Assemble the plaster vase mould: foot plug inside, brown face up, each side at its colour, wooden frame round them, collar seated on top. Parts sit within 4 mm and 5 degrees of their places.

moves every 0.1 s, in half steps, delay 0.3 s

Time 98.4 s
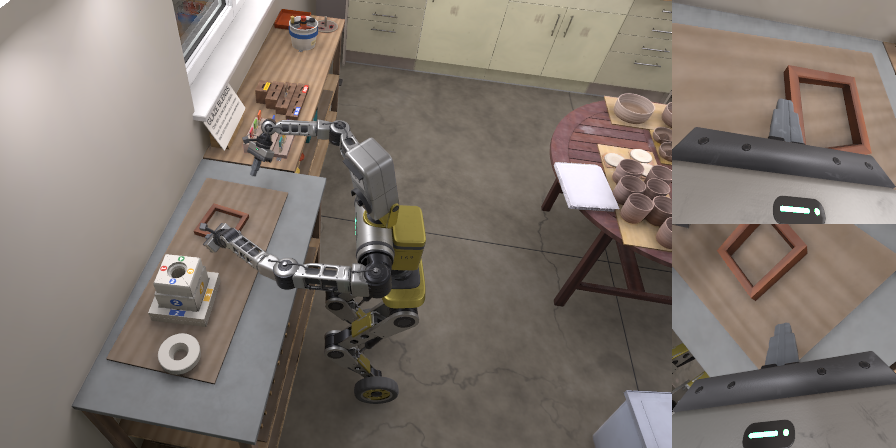C549 R425873632466582453431513571000e515830656 L388892562444564552553480582000e474844488

R474516474492536508500
R473518476492536508500
R473518476494536508500
R475518477494536508500
R475518477494536508500
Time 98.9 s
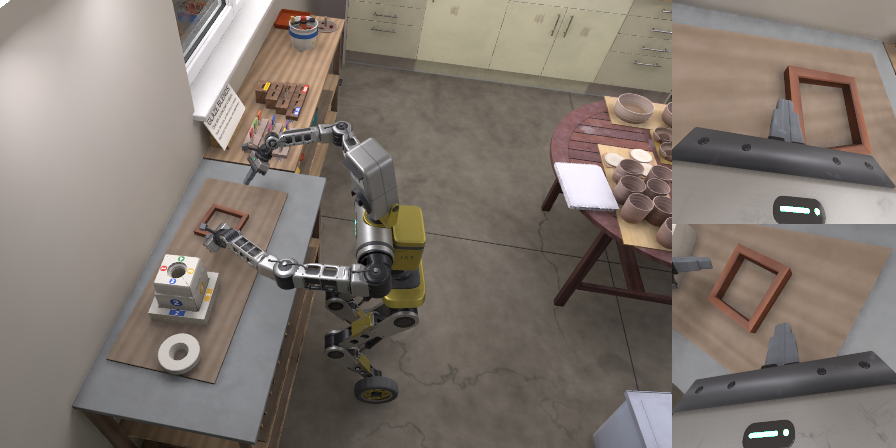C549 R417878625447576462458516590000e518831657 L388892562444564552553480582000e474844488

R475520477494536508500
R477522477496536509500
R478528475496534509500
R477532473496530509500e465510481
R481530477498518506500e467512480
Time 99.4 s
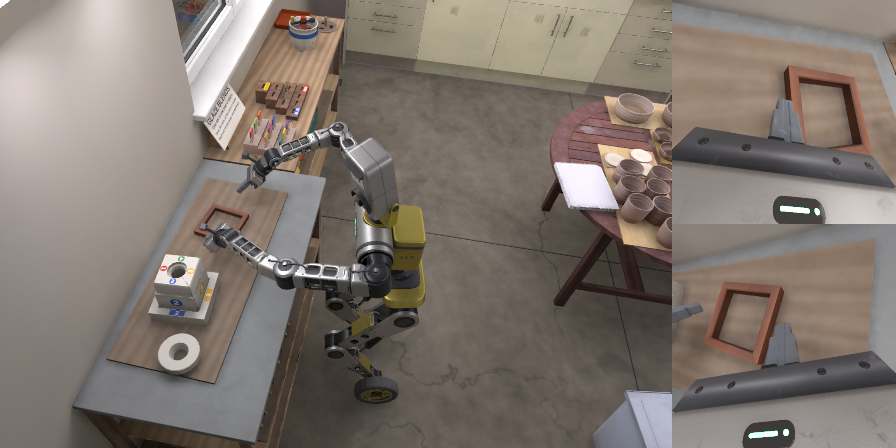C549 R410884618431569479489519598000e514832655 L388892562444564552553480582000e474844488

R489524485499508502500
R495514496
R498504499
hold
hold
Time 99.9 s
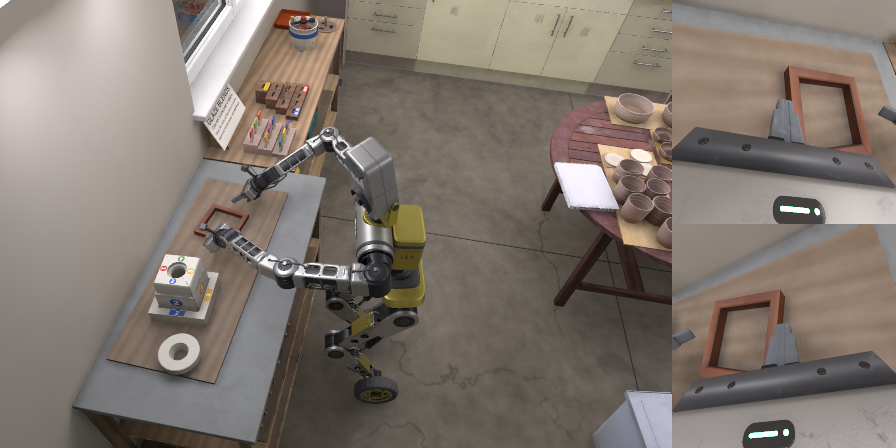C549 R405891612424564493509521597000e506835651 L388892562444564552553480582000e474844489

R501512503 L501512498
R501524503 L503526499
R498532499 L503536503
R496532494 L503534508
R496522490 L503522512500498500500
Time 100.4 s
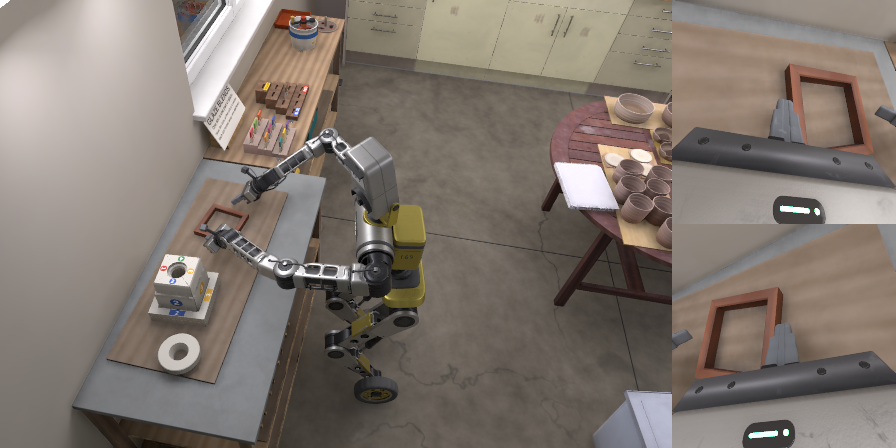C549 R405894612424564493509521597000e506836651 L388894562444564552553480582000e474844489

R495508485 L505508515
R495500485 L505500515
R497500488 L503500512
R499500493
R499500493499500502500 L502500505
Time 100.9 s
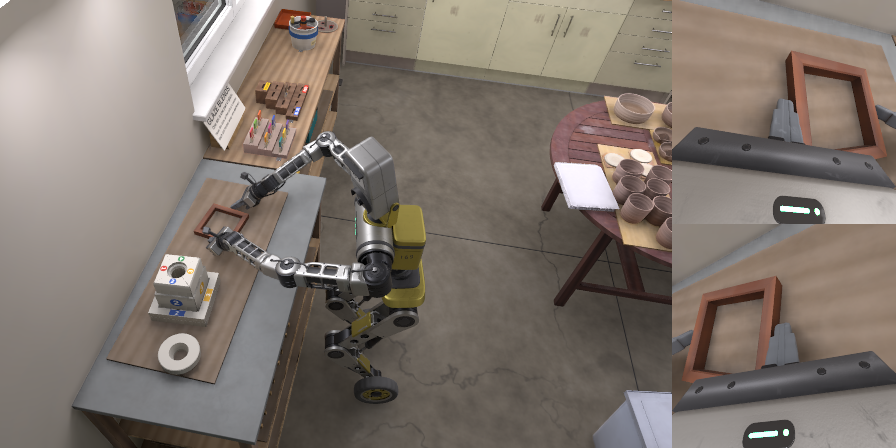C549 R404899609424564493509521597000e504839649 L389899565443564552552479583000e475848493

hold
hold
R499486493 L501486503
R497470488 L499470497
R491442479e489472495 L497444488
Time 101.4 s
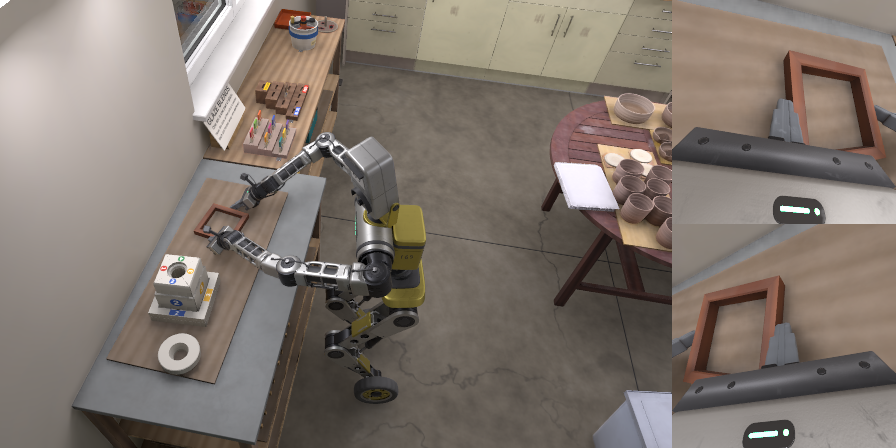C549 R404899608423564494510521597000e503840648 L389899565443565551552480583000e476848494

R487422469500498500500e487462495 L491424479
R481406457500496500500 L487408469503500499500
R477402451500494500500 L487400460503498499500e492442453
R474400443499492502500 L488398451502496501500
R474404437497492501500 L488404445500494500500
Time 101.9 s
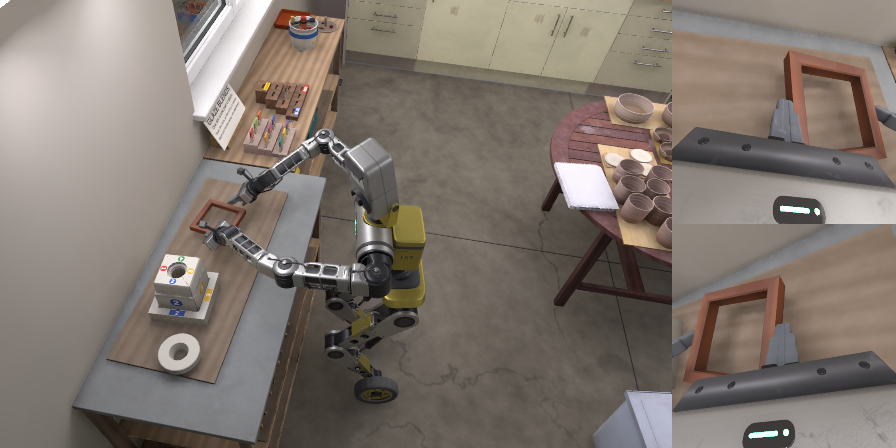C549 R402886604424564494509520597000e502834648 L387886561443565551551480583000e473842488

R473408430497490501500 L489410439501494498500
R473412426499490502500 L489414433503494499500
R475420416500490500500e460458446 L489422424502494501500
R475428409500490500500 L489428417502492501500
R476436401499490502500 L492438412500492500500
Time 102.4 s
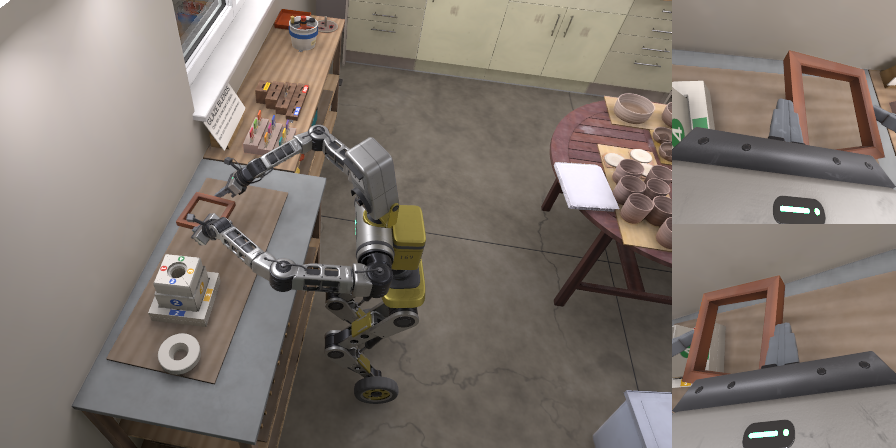C549 R394861589424564489503521598000e494825641 L383861545440565547546480586000e472828475

R479446396499490502500 L494448406500494500500
R481458390499490502500 L494458400503494499500
R482466388499490502500 L496468396503494499500
R483474385497490501500 L497476394500494500500
R483482385497490501500e472488406 L497482394500494500500
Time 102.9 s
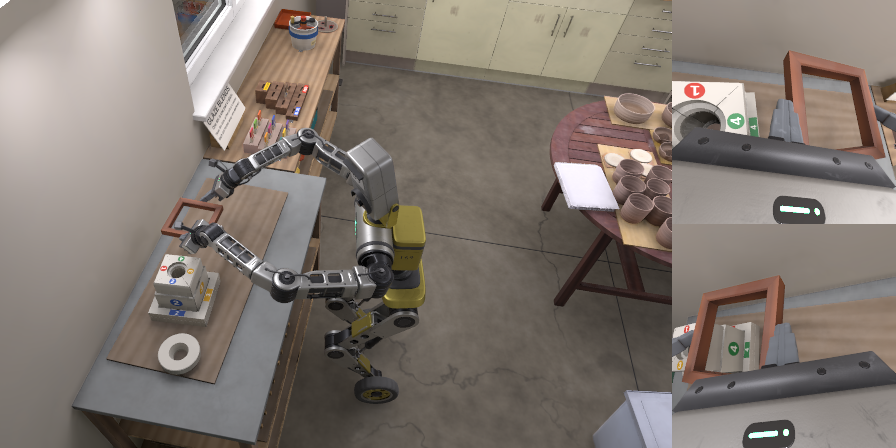C549 R388845564425564484496520598000e483816624 L379844520436564542539480590000e475820460

R484492383499490502500 L497492393502494501500
R486498383499492502500 L499500395502494501500
R491510392499494502500 L497510403500496500500
R496518407 L497518419
R496524438 L498524449
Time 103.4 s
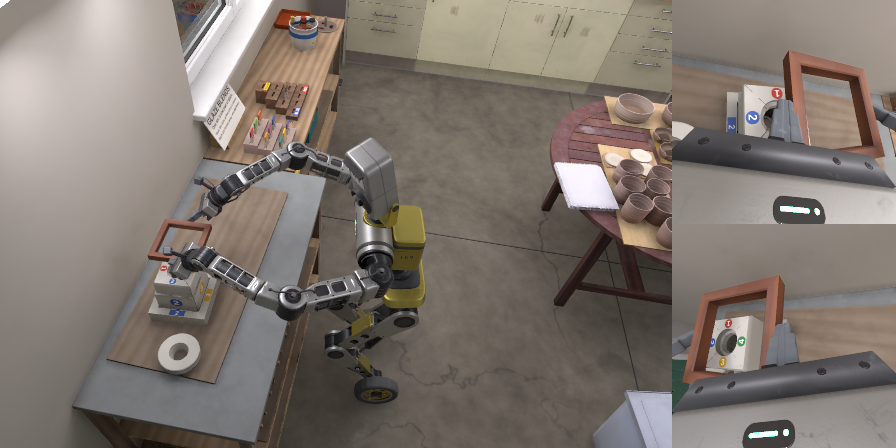C549 R382840535427564478489520597000e474813600 L378840489433564538533479592000e480820445

R499522467 L499524478
R500514485 L499514497
hold
L502498505
hold
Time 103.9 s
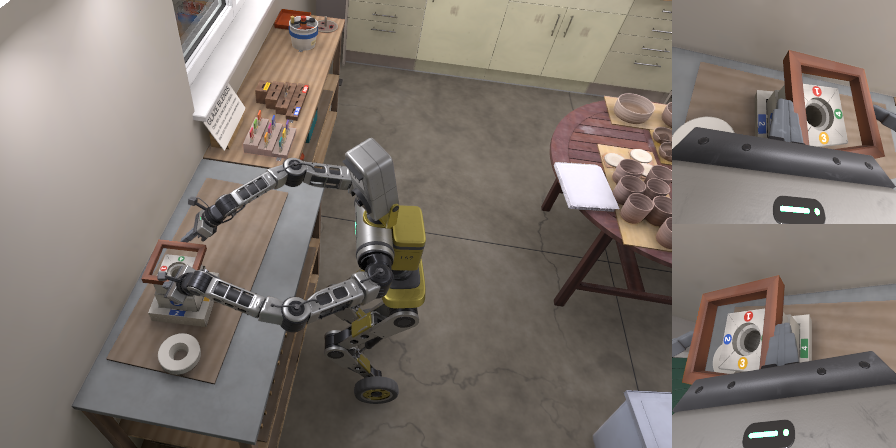C549 R381846518427564477487520597000e473817582 L377846473433565537531480593000e483824438

R502498494
R502506494500496500500 L502508505503500499500
R502514494 L502516505
R502516494 L502520505
R502516496 L501518507
R502516496 L501516507
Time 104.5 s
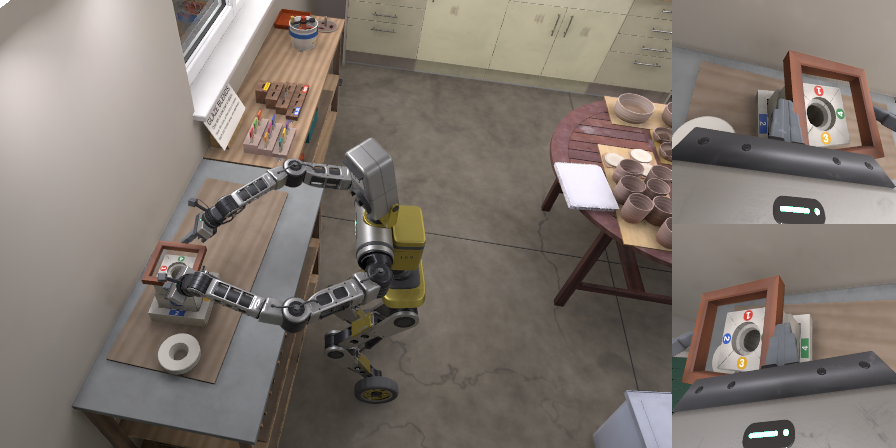C549 R381847518427564477487520597000e472818581 L377847473433564536531479593000e483825438

R500516494 L502516505
R500516494500498500500 L502516505
R502520494 L502520505
R502530494 L501530507e502510496
R502538494 L501540507e502514496
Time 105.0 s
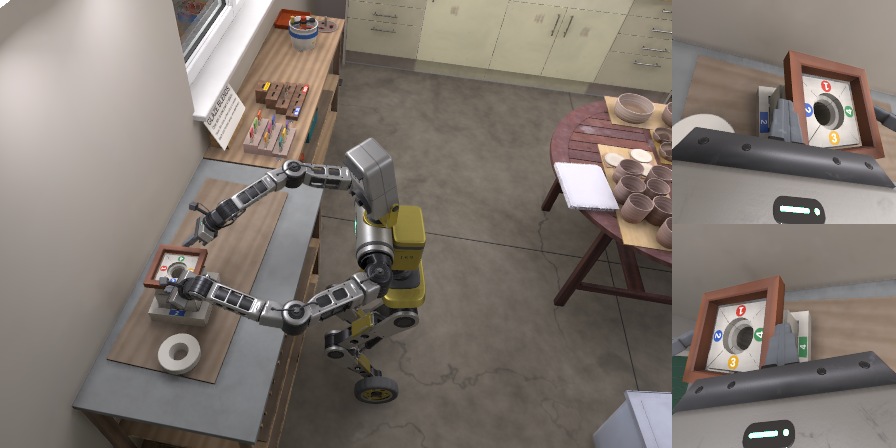C549 R381852518427564477486520597000e472820582 L377852473433565536530479593000e483827437

R502542494 L500542506e501518498
R502540496 L501540507e500518500
R502530496 L501530507e500512500
R502520494 L502522505
R502510494 L502508505
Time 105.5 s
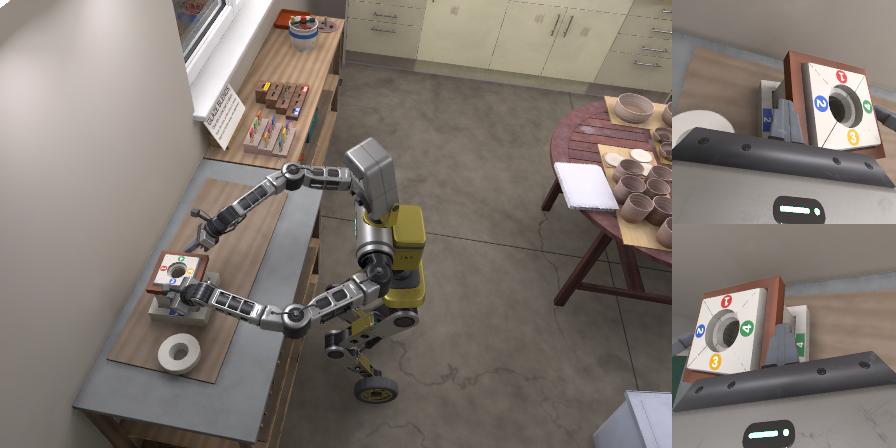C549 R381861518427565477486519597000e471824583 L377861473433565536530479593000e484831436

hold
hold
hold
R501498503 L501500498
R502498510 L499500491
R500500511 L499500491
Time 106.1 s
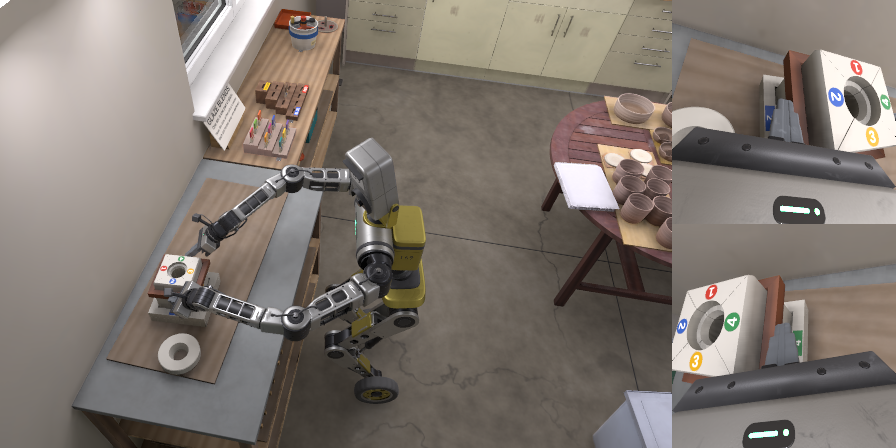C549 R381866518427564477486519597000e471826583 L377866473433564536530479593000e484832435

R500500506 L500498496
hold
hold
R500488504 L500488496
R502476512 L500476489
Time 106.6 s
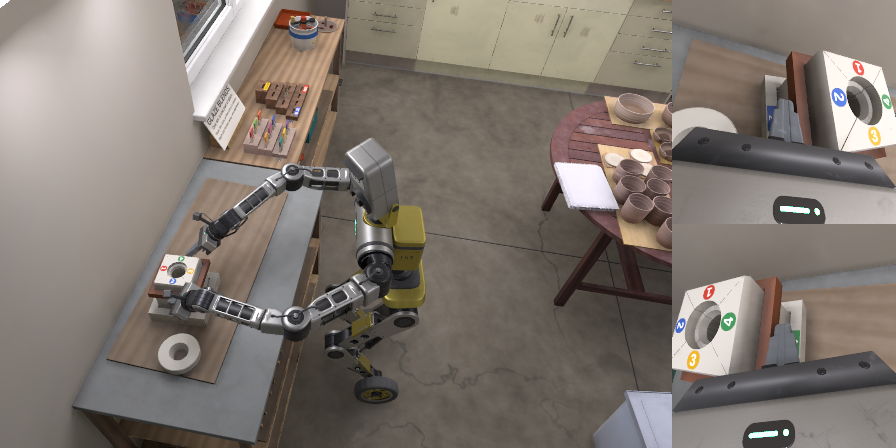C549 R381866519427564476485520597000e471826585 L377866471433564537531479593000e484833435

R507460529 L502462470500498500500
R516452546 L505462448499494502500
R534456564503496499500 L513490427493486506500
R549468575504492500540e519466599 L521526413488476508540
R555480582506490500540 L523552410488470508540
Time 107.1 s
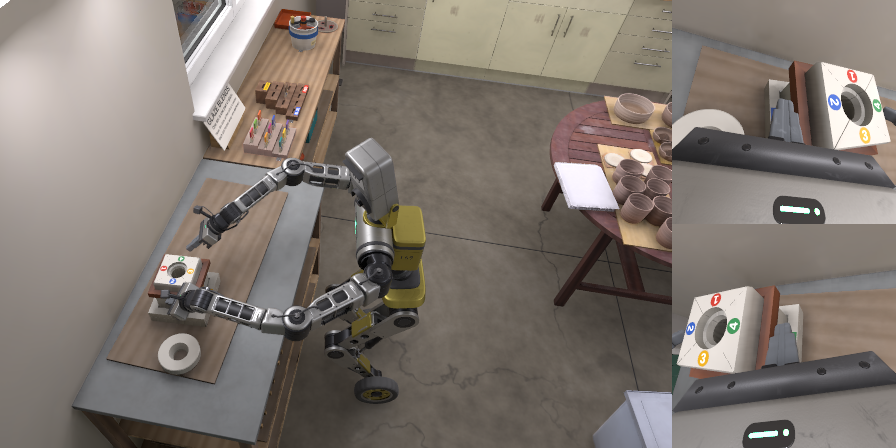C549 R382859524427564476485520597000e471823589 L377860466432564536530479593000e485831435

R558486583507490499540 L520562415487470510540
R560492584507490499513 L519568419485470509533
R561492582508488501500 L515568422486472507500
R561492582508488501500 L510564430489476506500
R558492583508490501500e561496582 L505558441491480505500
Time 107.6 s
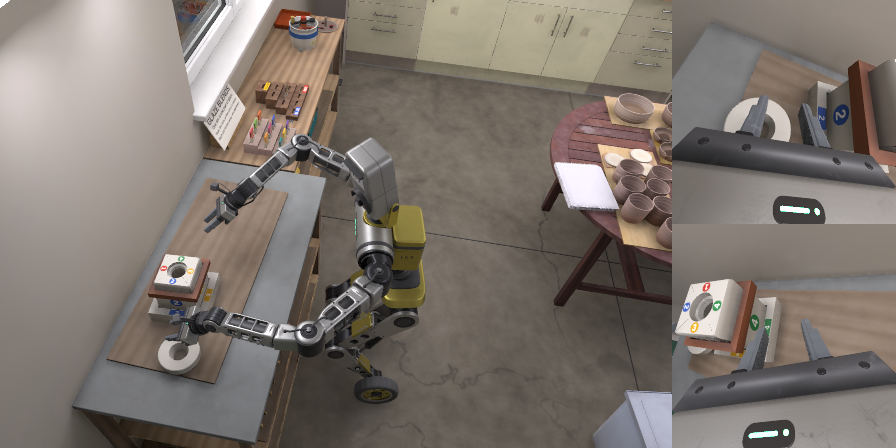C549 R397852545429565474478515596050e478816615 L382870443422561511508491599058e495831423

R558494583506490500500e567500578 L503544462494488504500
R558492583506488500500e571508573 L499530482497494501500
R558492585508488501500e575514569 L499514493
R557492587508488501500e583518565
R557492587508490501500
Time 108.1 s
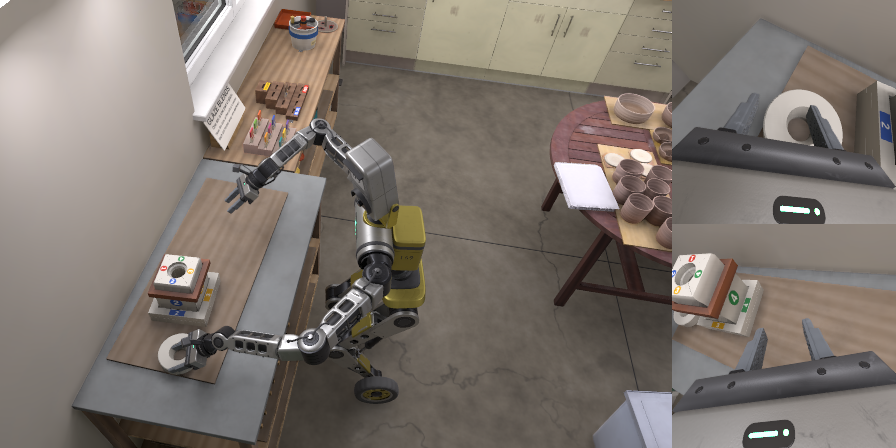C549 R414850568431566471468508594050e494816639 L384886428418557492490500600067e498837420

R554492583506490502500
R548492577504492502500
R541494567504494500500
R529496549
R517498531
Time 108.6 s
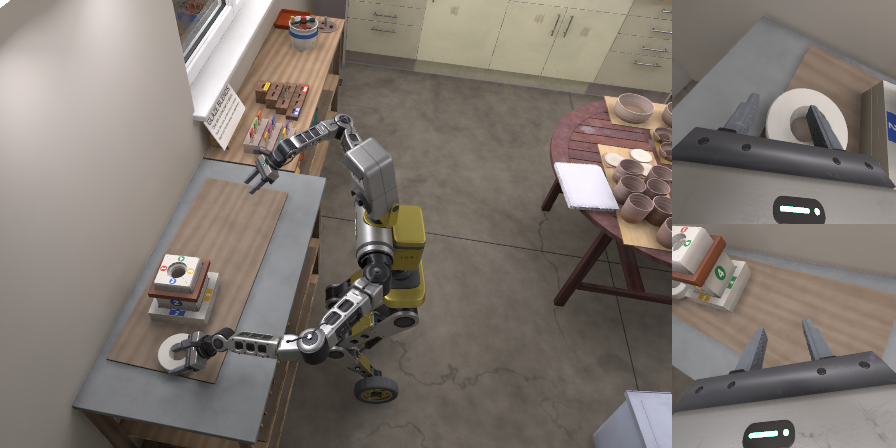C549 R429847591432566468459501591050e517821656 L384887428419557492489499599067e498838420

R507500514
hold
hold
L500508500
L498518499
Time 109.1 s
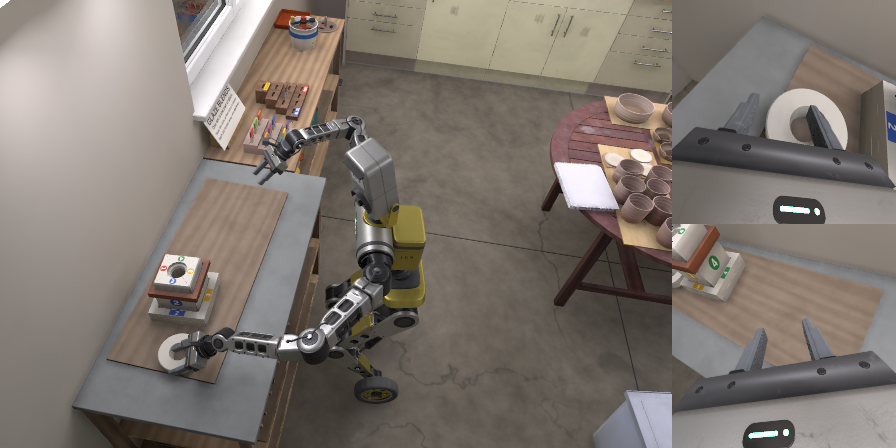C549 R435846601433567468457500590050e529826660 L384887428419557492489500599067e498838420

L498528499
L500532500498500499500
L500528500
L500520500
L500510500
hold
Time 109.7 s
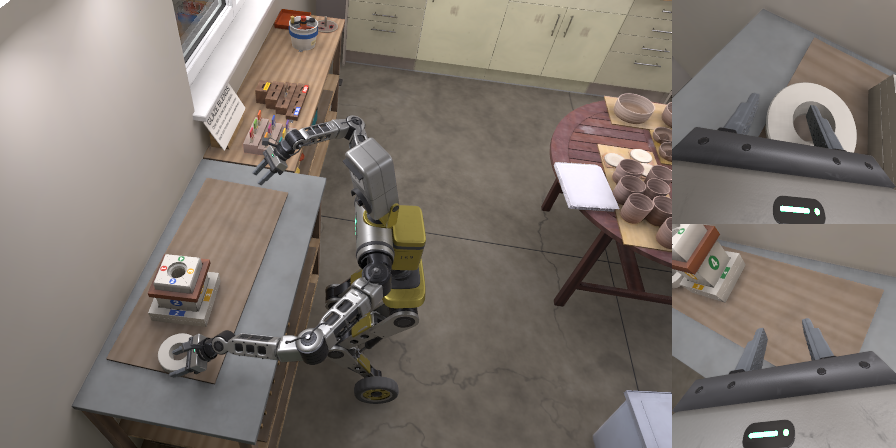C549 R435846601433567468457500590050e529826660 L384892428419558491490500599067e497840421

L500500500
L500502500500500500460
L500502500500500500460
L500500500500502500460
L500500500500502500490
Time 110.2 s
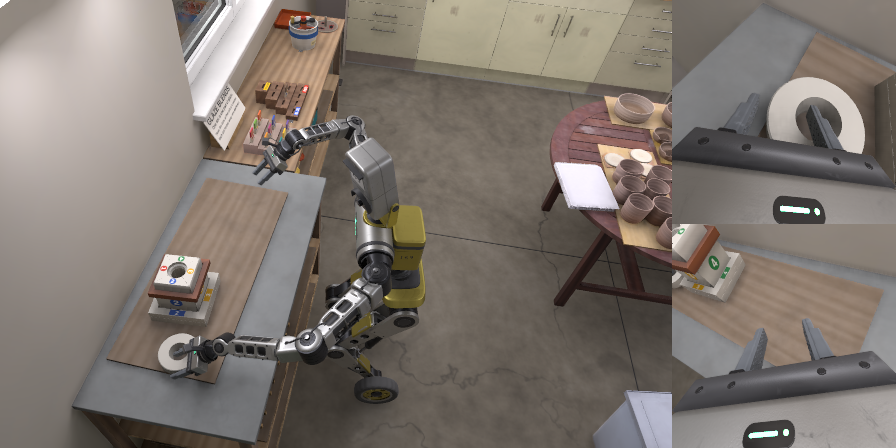C549 R435846601433567468457500590050e529826660 L384895428419558491490500599067e496842422

L500496500500500500490
L500486500500500500490
L499468502
L493440506
L490416509e502460496
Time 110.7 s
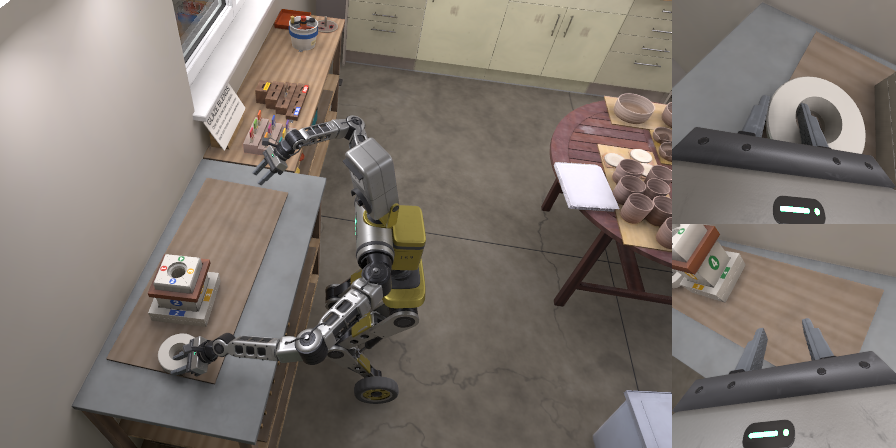C549 R435846601433567468457500590050e529826660 L384895427419558492490500600040e496842422

L487400514502506501500e499454497
Re500502500 L486394518502510501500e497456503
L484394522502510501500
L483394530501510503500
L485396541499512502500
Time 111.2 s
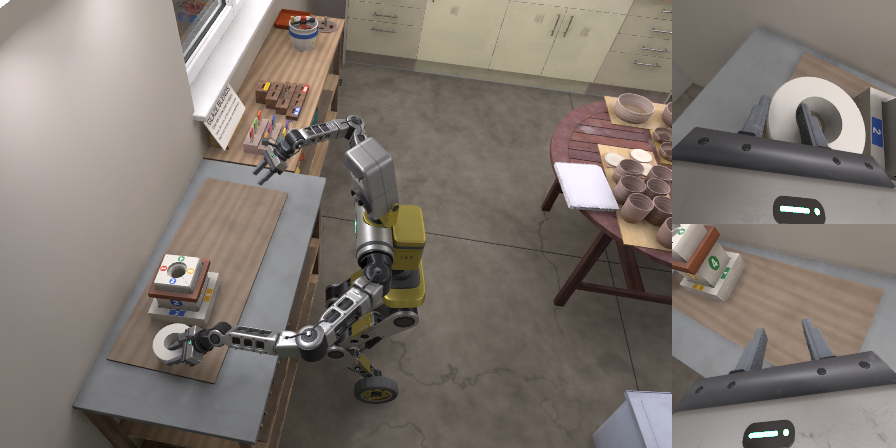C549 R435846601433567468457500590050e529826660 L382878430419558493492501600040e497834421

L486402553500512500500
L489414567502512501500
L490428580502512501500
L494444593502512501500
L494460602502510501500
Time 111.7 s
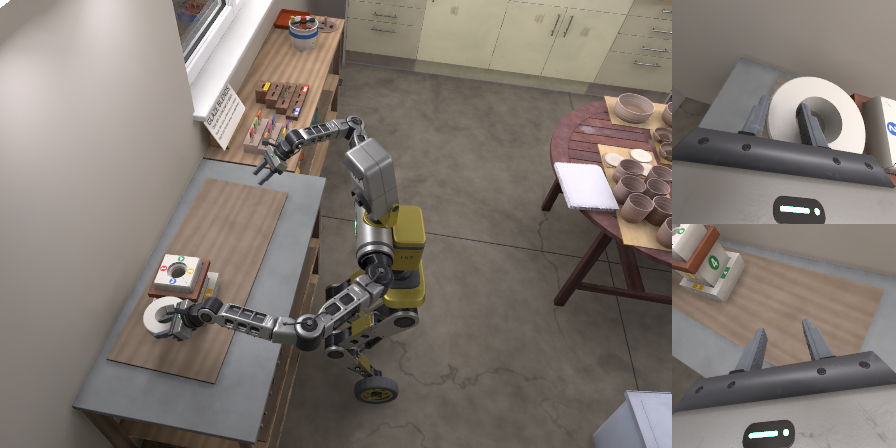C549 R435846601433567468457500590050e529826660 L378849439418558502503501600040e493824425

L494476608502510501500e475476539
L494490608502508501500
L494506597
L496520583500502500500
L497526553
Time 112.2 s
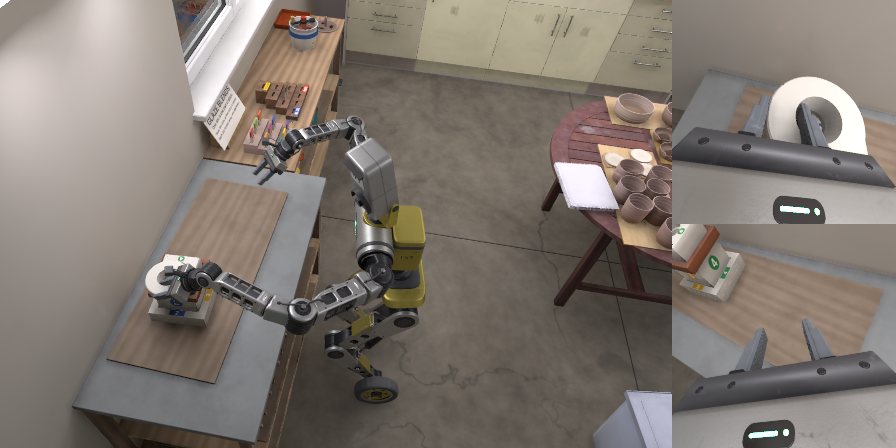C549 R435846601433567468457500590050e529826660 L376836465419557512514500599040e487817434

L500524526
L501514507
hold
L500498500
hold
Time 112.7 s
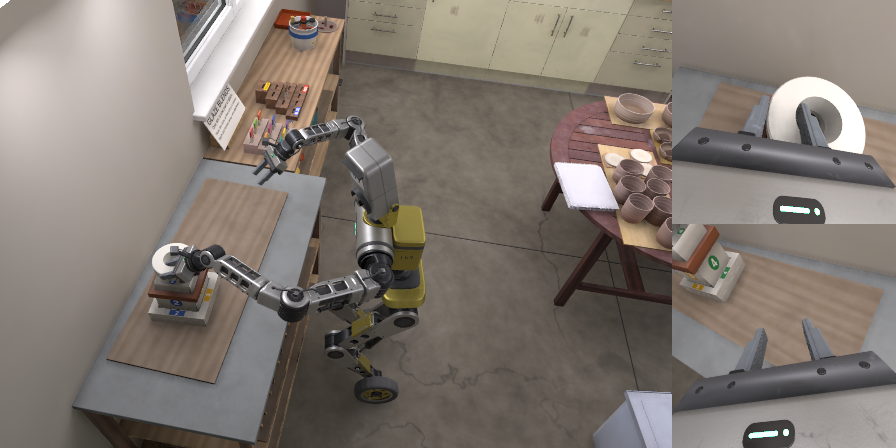C549 R435846601433567468457500590050e529826660 L375841484419557513516500599040e482817442

L500500500
L500508500
L500516500
L501520498
L501518498
L500516500
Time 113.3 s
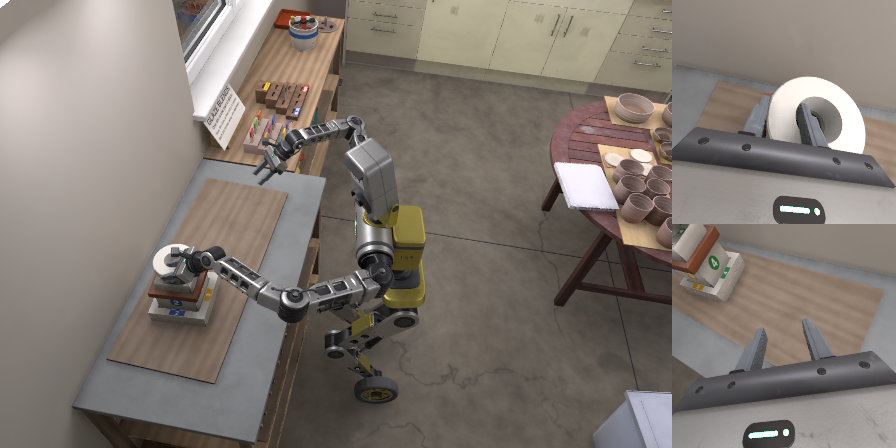C549 R435846601433567468457500590050e529826660 L374843484419557513516500599040e482818442

L500514500
L502514501
L502514501
hold
hold
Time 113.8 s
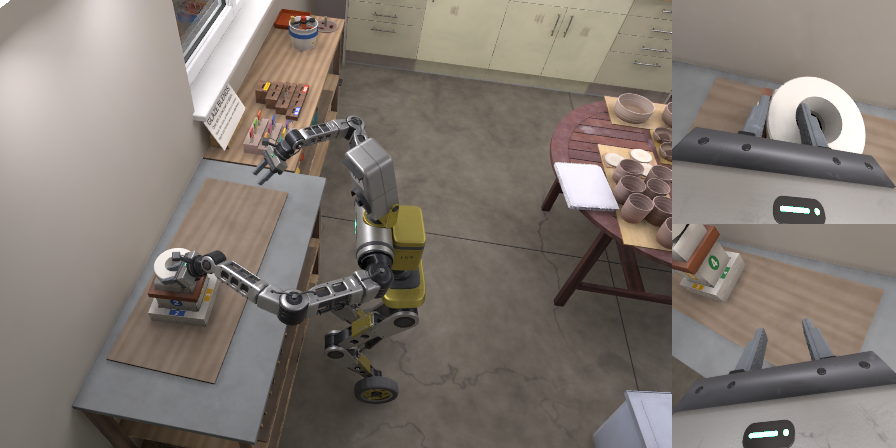C549 R435846601433567468457500590050e529826660 L374848484419557513516500599040e482820442

L500502500500500500519
hold
hold
hold
L501498498
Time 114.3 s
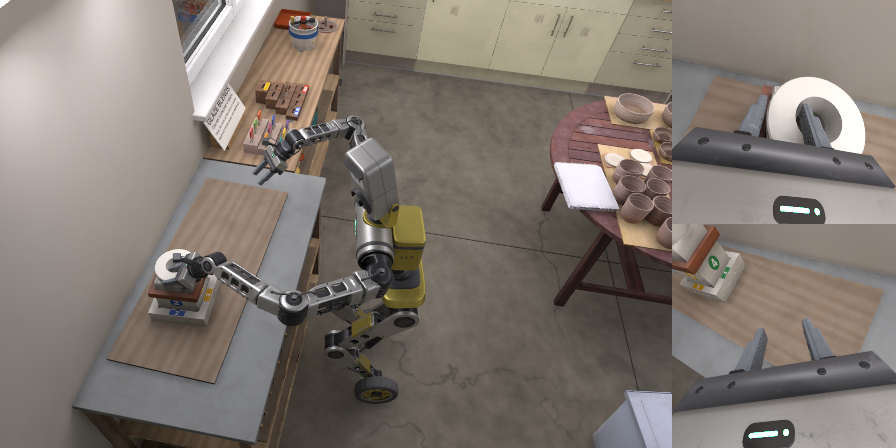C549 R435846601433567468457500590050e529826660 L375849484419557513516500599059e482821441

L501488498
L500476500
L509458499
L521444496
L550446490
L575460488500500500521
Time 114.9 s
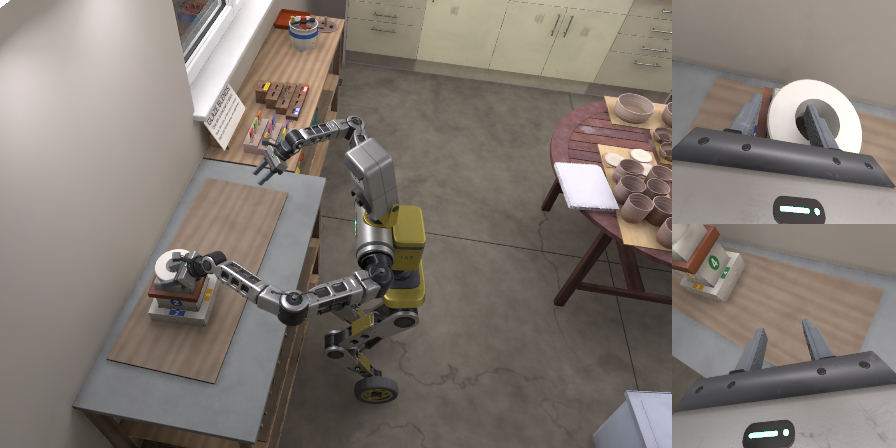C549 R435846601433567468457500590050e529826660 L375847484419557513516500599059e482820441

L577470487e547478446
L569478490
L550486495
L529492497
L513496499
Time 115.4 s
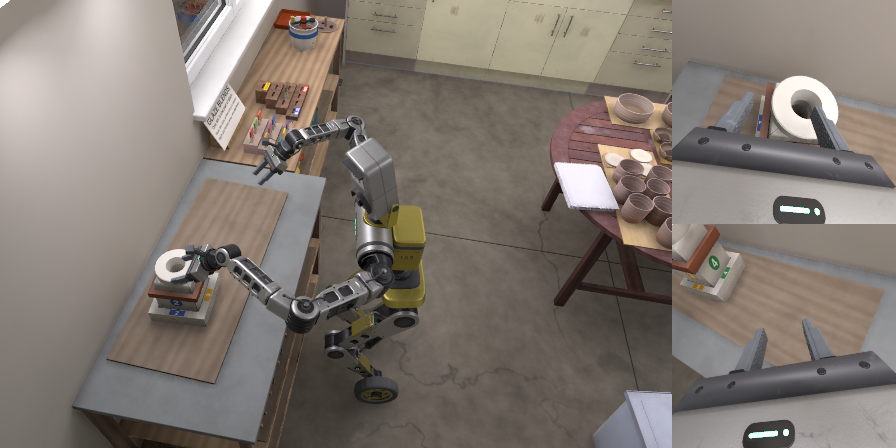C549 R435846601433567468457500590050e529826660 L389834481419557513516500599080e490813431

hold
L500500500
hold
hold
hold
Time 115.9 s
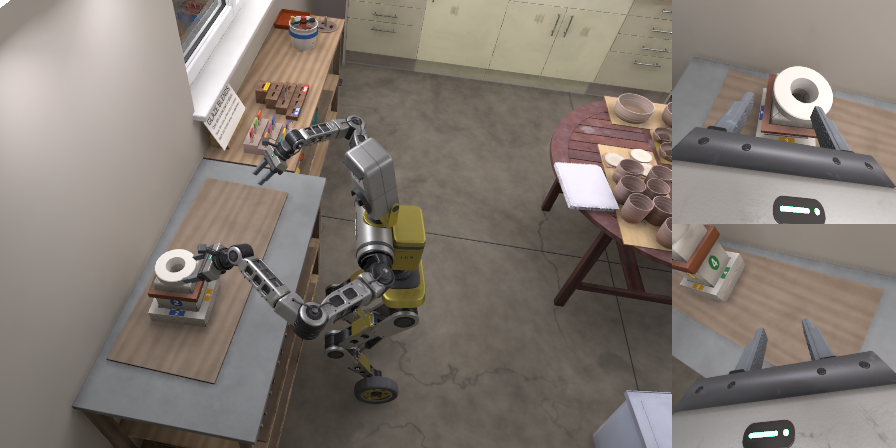C549 R435846601433567468457500590050e529826660 L397832481419557513516500599080e495812426

hold
hold
hold
hold
hold
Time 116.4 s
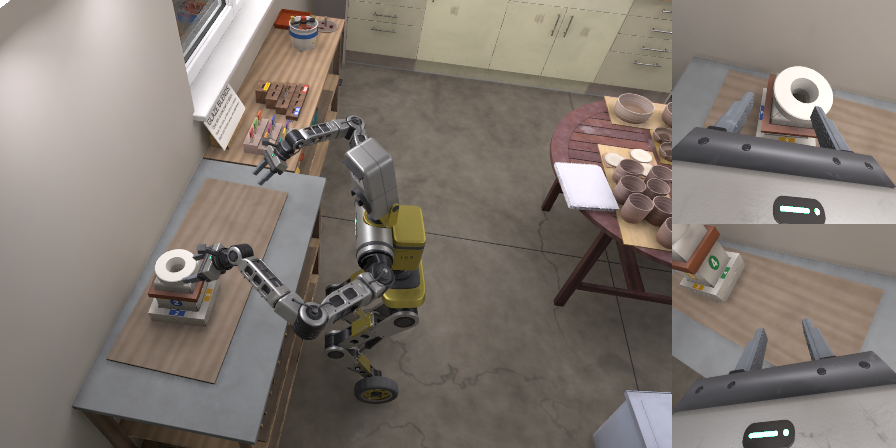C549 R435846601433567468457500590050e529826660 L397832480419557513516500599080e495812426

hold
hold
hold
hold
hold
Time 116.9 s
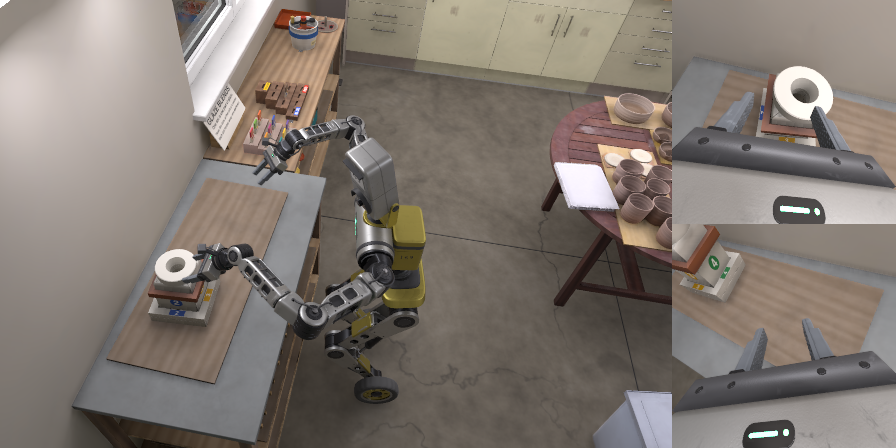C549 R435846601433567468457500590050e529826660 L397832480419557513516500599080e495812426

done
